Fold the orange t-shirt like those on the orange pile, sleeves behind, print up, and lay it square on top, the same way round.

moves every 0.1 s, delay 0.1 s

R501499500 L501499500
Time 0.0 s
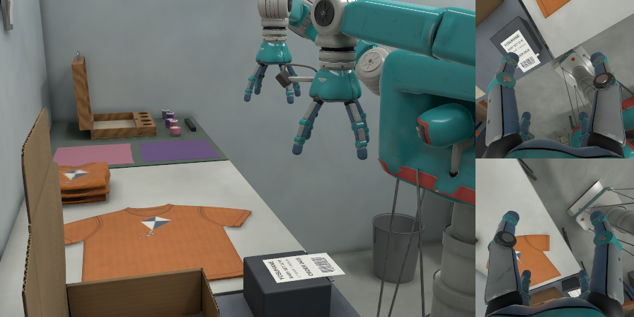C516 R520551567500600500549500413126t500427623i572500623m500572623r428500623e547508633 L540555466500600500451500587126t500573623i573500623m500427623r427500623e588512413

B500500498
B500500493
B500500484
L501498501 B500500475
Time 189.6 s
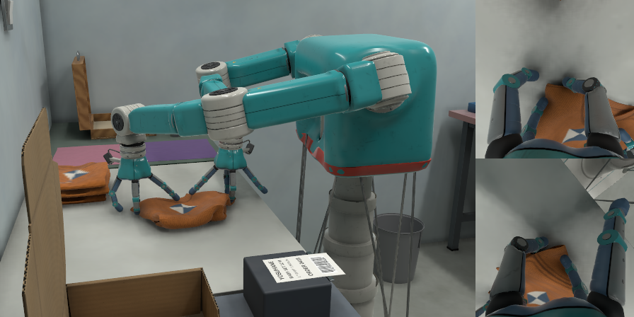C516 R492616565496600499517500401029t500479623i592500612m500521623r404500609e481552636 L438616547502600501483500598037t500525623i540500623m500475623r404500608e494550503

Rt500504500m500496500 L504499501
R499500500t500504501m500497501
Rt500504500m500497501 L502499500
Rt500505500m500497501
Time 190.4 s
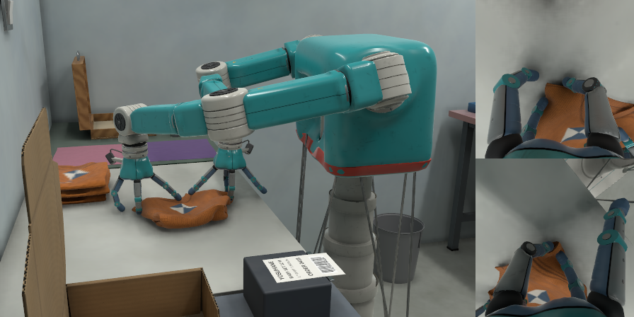C516 R491616565496600499517500401009t500489623i592500612m500511623r404500609e481552636 L439616548502600501483500598036t500525623i540500623m500476623r404500608e494550502

Rt500505500m500496500
Rt500505500m500496500
Rt500506499m500495500
Rt500507499m500499500
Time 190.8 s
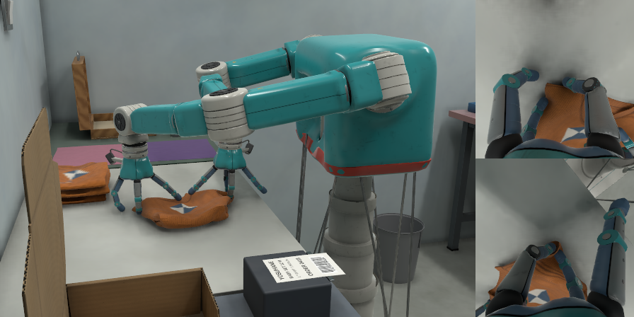C516 R491616565496600499517500401001t500493624i592500612m500508623r404500609e481552635 L440616548502600501483500598036t500525623i540500623m500476623r404500608e494550502

Rt500508495m500491495
Rt500520487i501500499m500475483r502500502
Rt500528477i499500501m500464468r505500504
Rt500530475i496500503m500462464r506500505
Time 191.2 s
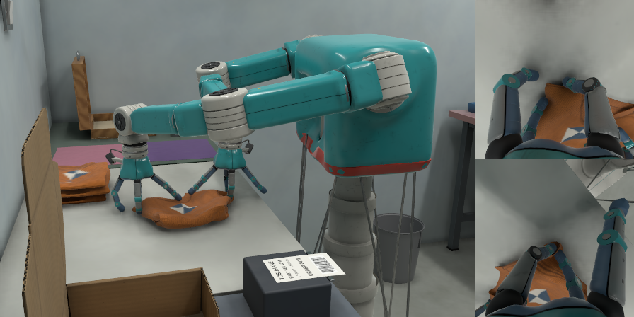C516 R491615565496600499517500401000t500494624i592500612m500507623r405500609e481552636 L440616548502600501483500598036t500525623i540500623m500476623r404500608e494550502

Ri496500503m500462464r506500505
Ri496500503r505500504 Lt500498500m500501500
Ri495500503r505500504 Lt500489501m500507501
Rr505500503 Lt500486499m500509499
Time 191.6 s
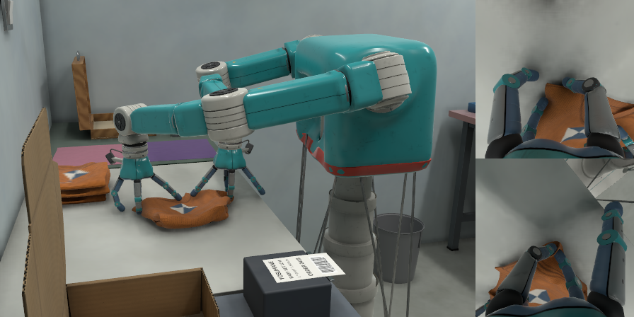C516 R491616565496600499517500401000t500494624i588500615m500507623r410500614e481552636 L440616548502600501483500598036t500525623i540500623m500476623r404500608e494550502

Lt500484497m500510499
Ri496500502 Lt500481493m500511497
Ri495500503r504500502 Lm500511497
Ri495500503r506500503 Lm500511496
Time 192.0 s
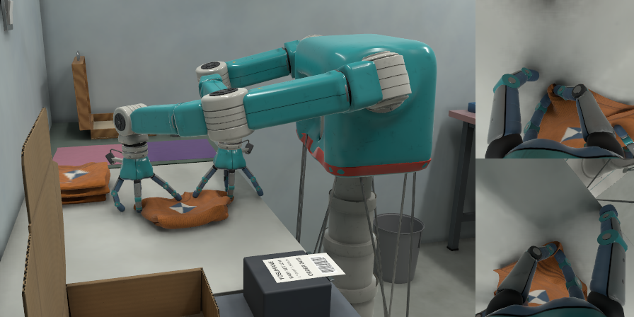C516 R491616565496600499517500401000t500494624i583500618m500507623r416500617e481552635 L440616548502600501483499598009t500507621i540500623m500485623r404500608e494550502

Ri496500502r506500503 Lm500512496
Rr505500503 Lm500512495
Rr505500502 Lm500512495
Ri498500501 Lm500513494
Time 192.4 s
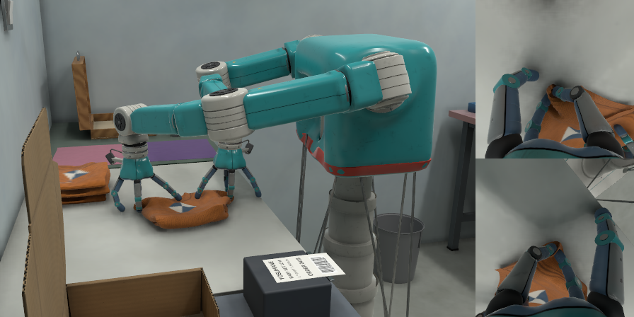C516 R491616565496600499517500401000t500494624i578500621m500507623r421500620e481552635 L440616548502600501483499598003t500504621i540500623m500488623r404500608e494550502

Rr502500501
hold
Lm500513493
R501498500r501500500 L501496500
R502494499500500499500 L501492499
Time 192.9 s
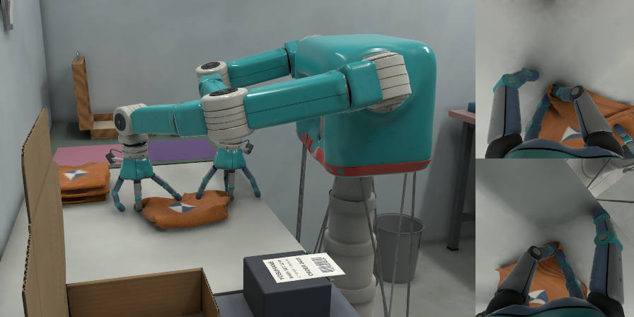C516 R491616565496600499517500401000t500494624i576500622m500507623r424500622e481552635 L440616548502600501483499598003t500504621i540500623m500488623r404500608e494550502

R502489498499500499500 L501488498
R502486498 L501486497
R503485497499500499500 L501485496
R503484496498500499500 L501485496
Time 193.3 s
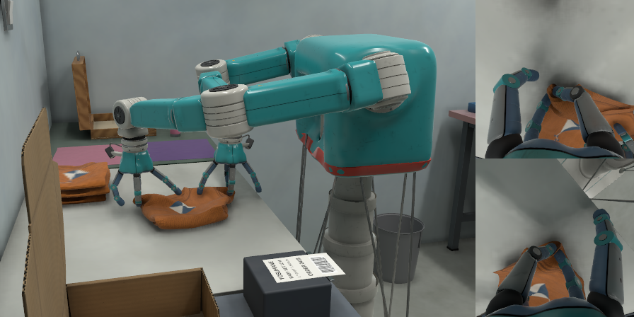C516 R492611564497600498517499402000t500494624i576500622m500507623r425500622e481550635 L440611547502600501483499598003t500504621i540500623m500488623r404500608e494548500

R502484496 L501484496
R503483496499500500500 L501483496
R504483495498500499500 L502482496
R503482495 L502482495499500500500
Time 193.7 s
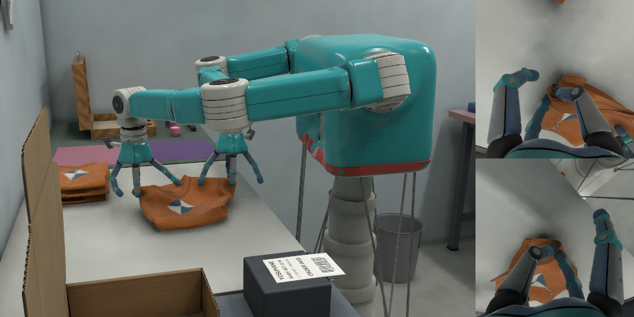C516 R493604562498600496517496402000t500494624i576500622m500507623r425500622e481547635 L440604545502600501483499598003t500504621i540500623m500488623r404500608e494544498

R503481495498500499500 L502481494
R504481494497500499500 L502480494498500500500
R504481494496500498500 L502479494498500501500
R504481493496499498500 L502479493498500501500
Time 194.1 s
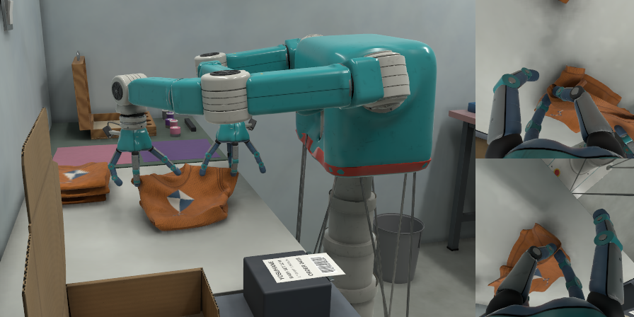C516 R494597559500600492517492402000t500494624i576500622m500507623r425500622e480544634 L440597542501600499483502598003t500504621i540500623m500488623r404500608e494540495

R504480492495499499500 L503478492498500501500
R505480491495500499500 L503478491498500500500
R504480491496501499500 L503478491498500500500
R504480490496500498500 L503477491498500501500
